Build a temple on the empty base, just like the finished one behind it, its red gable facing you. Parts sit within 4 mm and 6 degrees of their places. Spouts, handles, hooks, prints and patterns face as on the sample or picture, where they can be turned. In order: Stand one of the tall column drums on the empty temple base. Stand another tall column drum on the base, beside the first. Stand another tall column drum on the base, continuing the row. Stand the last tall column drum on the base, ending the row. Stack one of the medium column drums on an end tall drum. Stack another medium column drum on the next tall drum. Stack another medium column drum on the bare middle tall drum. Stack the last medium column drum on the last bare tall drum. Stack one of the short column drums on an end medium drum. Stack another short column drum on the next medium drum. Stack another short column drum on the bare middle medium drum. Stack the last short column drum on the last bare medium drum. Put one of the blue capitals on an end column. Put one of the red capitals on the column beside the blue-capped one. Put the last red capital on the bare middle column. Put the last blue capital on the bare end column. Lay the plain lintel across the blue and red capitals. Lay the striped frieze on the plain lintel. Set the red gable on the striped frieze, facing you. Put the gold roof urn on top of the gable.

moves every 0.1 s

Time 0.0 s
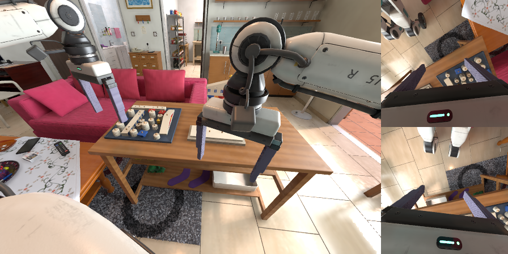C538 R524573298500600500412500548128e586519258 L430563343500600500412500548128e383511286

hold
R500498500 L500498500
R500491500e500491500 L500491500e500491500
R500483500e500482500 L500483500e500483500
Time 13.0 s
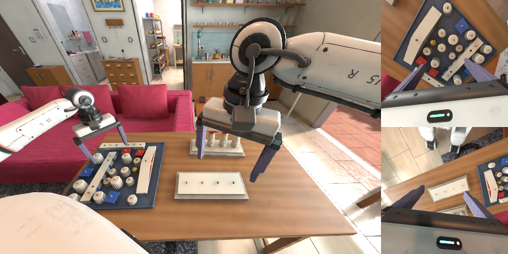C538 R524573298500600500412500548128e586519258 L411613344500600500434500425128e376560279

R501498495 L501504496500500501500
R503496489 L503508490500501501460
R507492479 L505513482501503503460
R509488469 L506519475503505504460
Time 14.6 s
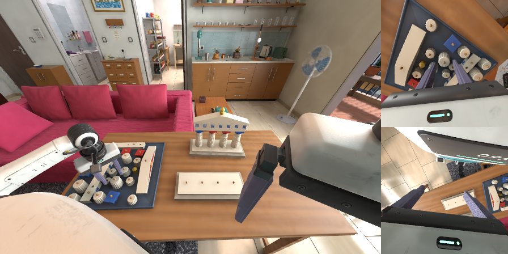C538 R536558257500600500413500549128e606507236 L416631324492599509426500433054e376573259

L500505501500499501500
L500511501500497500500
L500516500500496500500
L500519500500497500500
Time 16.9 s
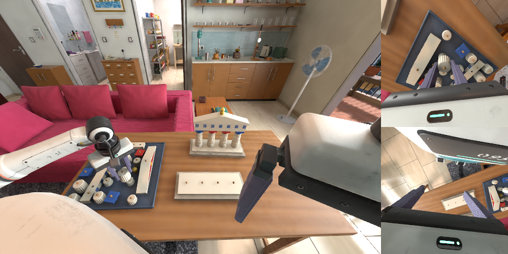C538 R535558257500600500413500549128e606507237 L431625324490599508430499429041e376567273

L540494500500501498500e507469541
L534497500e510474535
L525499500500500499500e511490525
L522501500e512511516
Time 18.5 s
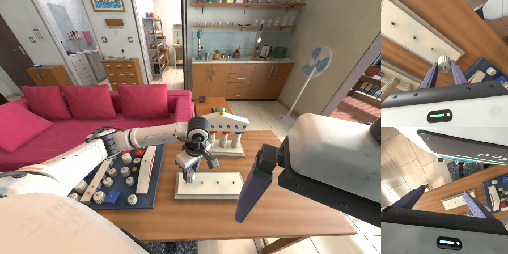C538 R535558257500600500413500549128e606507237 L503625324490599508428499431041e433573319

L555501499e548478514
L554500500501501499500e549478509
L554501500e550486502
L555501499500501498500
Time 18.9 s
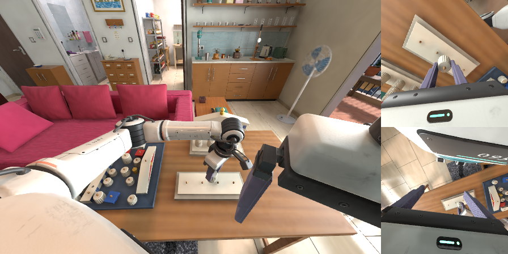C538 R535558257500600500413500549128e606508237 L524626324490599509427499431041e456565323

L554501499
L551502499
L544505499
L531508500
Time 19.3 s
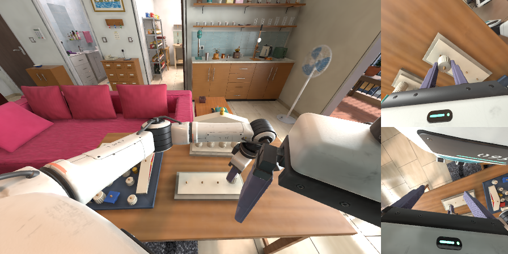C538 R535558257500600500413500549128e606507237 L548627323491599509427499432041e477563317

R500500500 L517510500
L507509500
L501506500
L500503499
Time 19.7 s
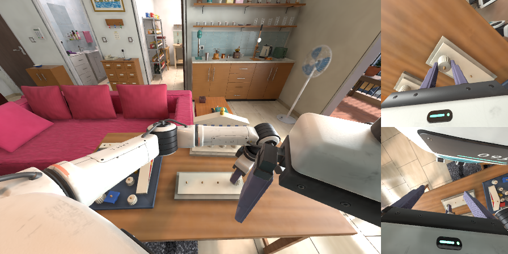C538 R536558257500600500413500549128e606508236 L551631323492599509427500432041e481563315

hold
hold
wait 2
L500502500
L500505501500500501500
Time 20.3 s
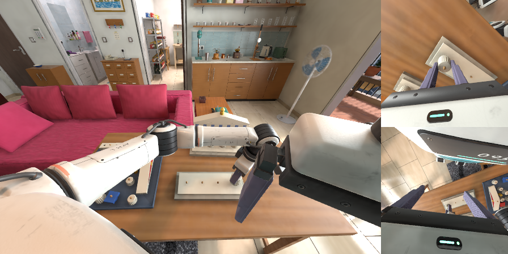C538 R536558257500600500413500549128e606508237 L551631323492599509427500432041e481564315

L500507501
L500507501
L499506500
L500505500
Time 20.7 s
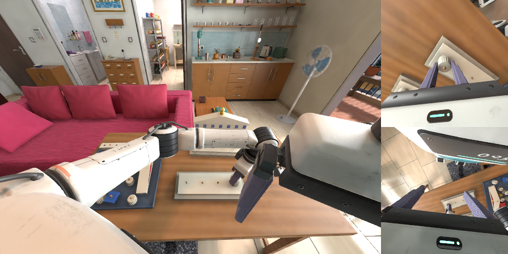C538 R536558257500600500413500549128e606508236 L550634323491599509427499432041e482565314

L500503500
hold
hold
L500501500500500500513
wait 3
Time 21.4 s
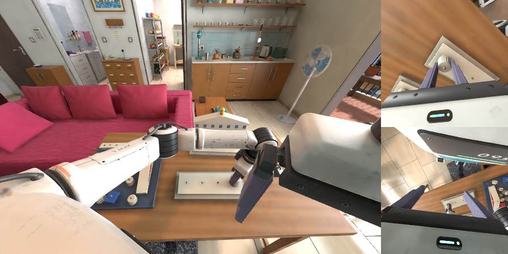C538 R536558257500600500413500549128e606508237 L550635324491599509427500432047e481565314

hold
hold
L500497500
L500491500
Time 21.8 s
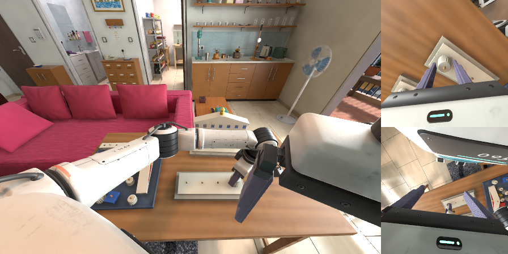C538 R536558257500600500413500549128e606508237 L550634323491599509427500432054e481565314

L500482500500500499500
L499472501
L492470503
L480474505
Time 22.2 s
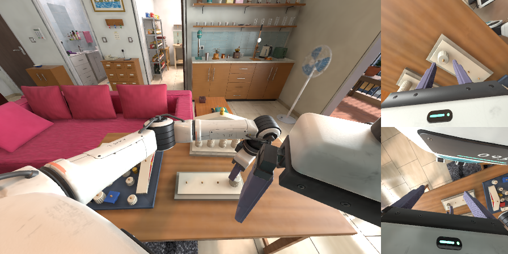C538 R536558257500600500413500549128e606508237 L548623324492599509427501432054e479561317

L467482508
L456491512499499500500
L449498513499498500500e450496515
L448502512499497500500e448497511
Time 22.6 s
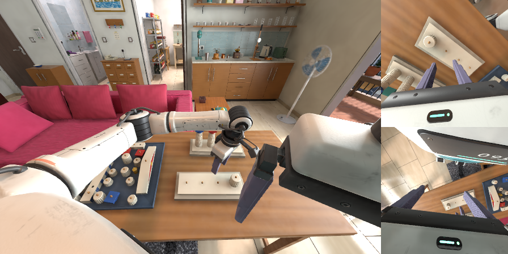C538 R536558257500600500413500549128e606508236 L528619329493599509428501431054e461559323

L448504512498496500500e448500506
L449505513498496500500
L449505513499496499500
L448505512499496499500
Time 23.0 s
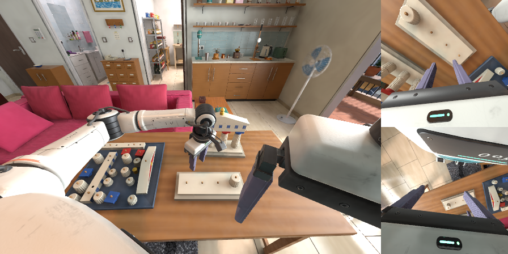C538 R536559257500600500413500549128e606508236 L505622335494600507432501426054e437559325

L448505513498496499500
L449504513498496499500
L449504513499496500500
L449504513499496500500
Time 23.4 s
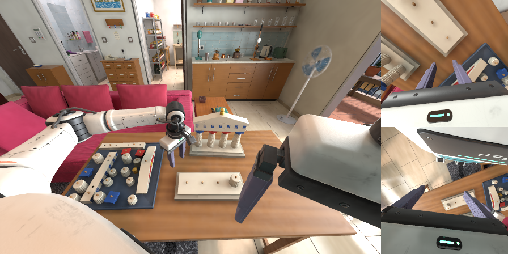C538 R536559257500600500413500549128e606508237 L483623341496600504437501422054e415557319

L449505513498496499500
L449505513499495499500
L449504513499495499500
L449504513499496499500
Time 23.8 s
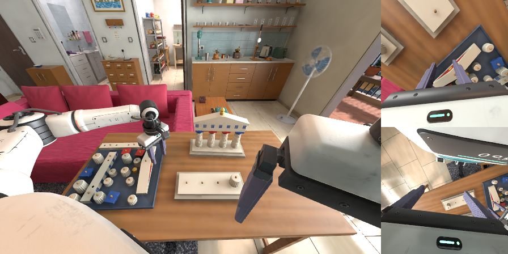C538 R536559257500600500413500549128e606508237 L460625346498600502443500418054e398553310

L448504513499496499500
L448504513499496499500
L449504513499496499500
L449504512499497499500
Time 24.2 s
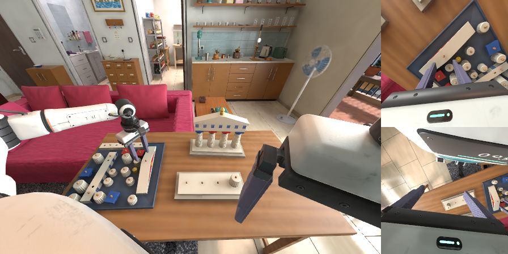C538 R536559257500600500413500549128e606508237 L437627352500600500447500415054e387547300

L450504513500498499500
L452505513500498500500
L459505511
L469506507
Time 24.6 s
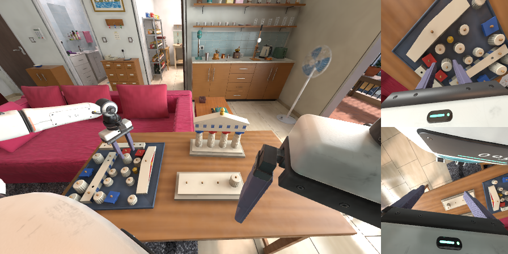C538 R536559257500600500413500549128e606508237 L418629357500600500449500414054e382544294

L481507505
L492506502
L499504500
L500502500
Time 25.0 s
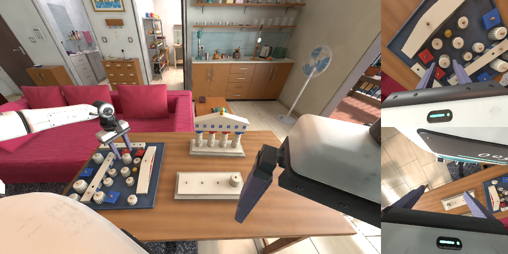C538 R536559257500600500413500549128e606508237 L414632358500600500449500414054e381543293

hold
hold
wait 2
L500505500500501500500
L500511500500503500500
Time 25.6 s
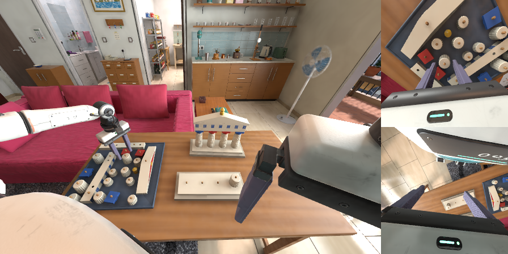C538 R536559257500600500413500549128e606508237 L414633358500600500448500415054e382544294

L499517500500504500500
L500520501500504500500
L500516500
L500509500
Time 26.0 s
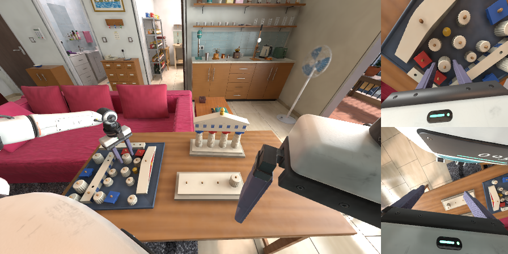C538 R536559257500600500413500549128e606508236 L414640358500600500444500417054e383546295

L500504500
hold
hold
L500500500500500500475
hold
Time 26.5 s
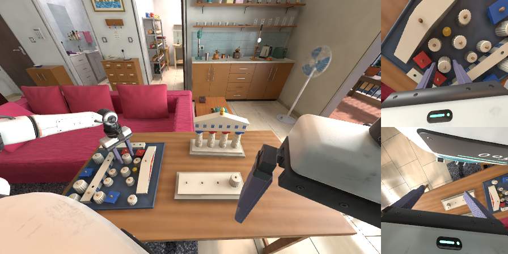C538 R536559257500600500413500549128e606508237 L414641358500600500445500417054e383546295

hold
hold
L500499500
L500494500
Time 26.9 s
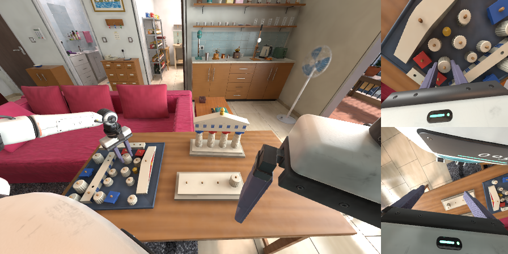C538 R536559257500600500413500549128e606508237 L414641358500600500444500417041e383546295

L501487499
L507477498
L514469496
L527470493
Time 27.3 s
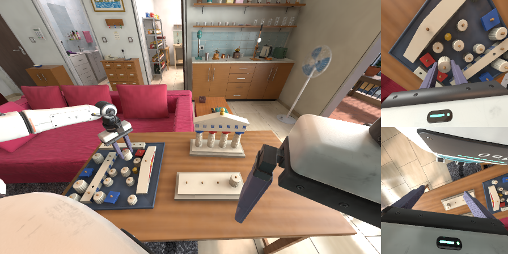C538 R536559257500600500413500549128e606508237 L418630357500600500445500417041e382544294

L538476489
L546484487
L551490485500499499500
L552495485500498499500
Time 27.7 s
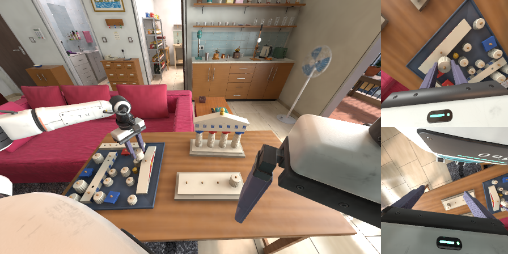C538 R536559257500600500413500549128e606508237 L439624351500600500445500416041e385546298

L552498485
L553500485499498500500e523512523
L553500485
L552500485500498499500
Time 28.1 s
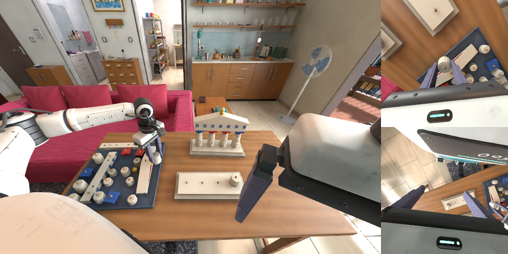C538 R536558257500600500413500549128e606508236 L462623344500600500448500415041e395551307

L552500484500498499500
L552500484500498499500
L553500485500498499500
L553500485500498500500
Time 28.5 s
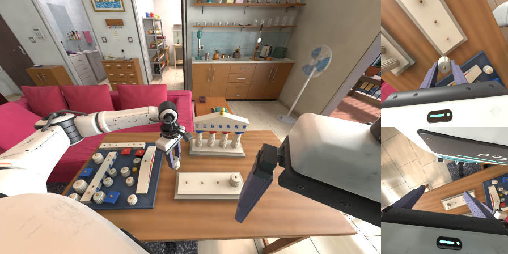C538 R536558257500600500413500549128e606508237 L486623337500600500451500413041e410558317

L552500485500498500500
L552499485500498499500
L552499485500498499500
L552500485
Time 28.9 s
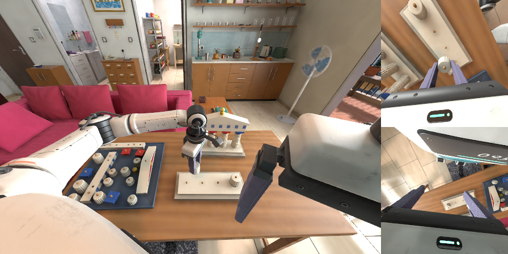C538 R536558257500600500413500549128e606508237 L509623330500600500453500412041e431562323

L552501485500499500500
L550503485500499499500
L545507486501499499500
L533513490
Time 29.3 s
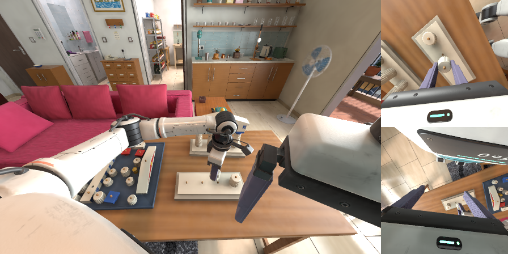C538 R536558257500600500413500549128e606508237 L529626324500600500454500411041e453565323

L520516495
L508513498
L501508499
L500503500
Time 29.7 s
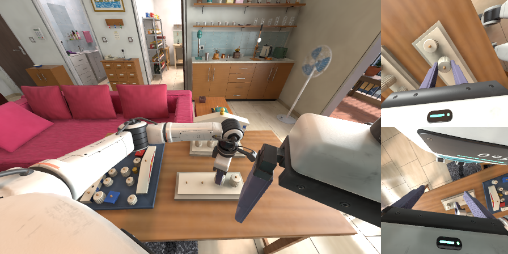C538 R536558257500600500413500549128e606508237 L533631323501600500454501411041e457567322

hold
hold
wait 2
L499503500499500500500
L499506500
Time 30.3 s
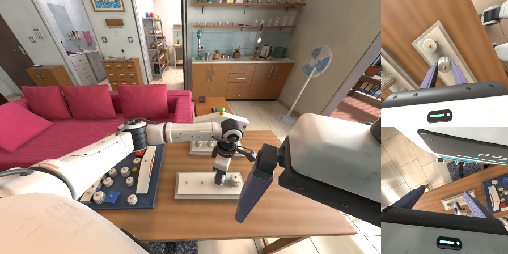C538 R536558257500600500413500549128e606508237 L533631323501600500454500411041e457567322

L499507500
L499507500
L499507500
L500506500
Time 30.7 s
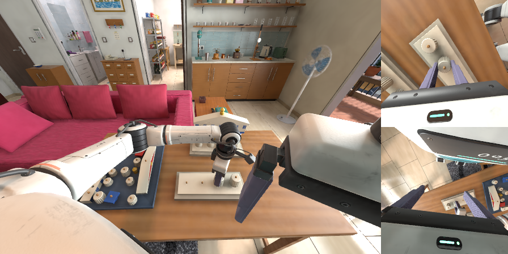C538 R536558257500600500413500549128e606508237 L532635323501600499454500411041e457569321

hold
L500500500500500501500
hold
hold
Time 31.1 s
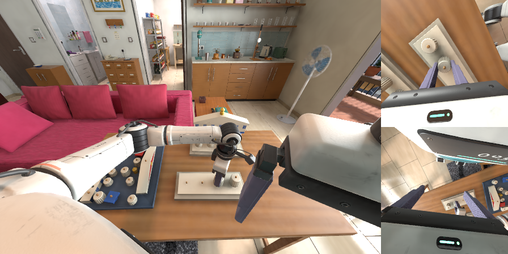C538 R536558257500600500413500549128e606508237 L532635323500600499454499411041e457569321

L500501500500500500512
hold
hold
hold
L500499500
